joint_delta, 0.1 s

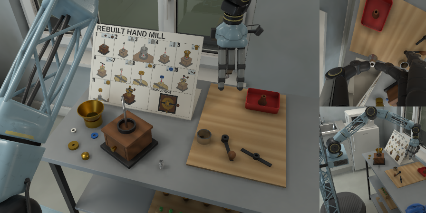R joints -4 54 -40 70 34 68 123, 849 -245 173, 0 0 -100, -94 -35 0, 9, tips 0 -18 158, 30 99 175, 0 14 160, -30 95 177. Torso joints 520. Base. Camera -46 -351 769, 70 28 -66, 35 -94 -3

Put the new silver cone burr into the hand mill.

R500498500502500500499491t500504497i500500500m500492496r500500500 B497500500
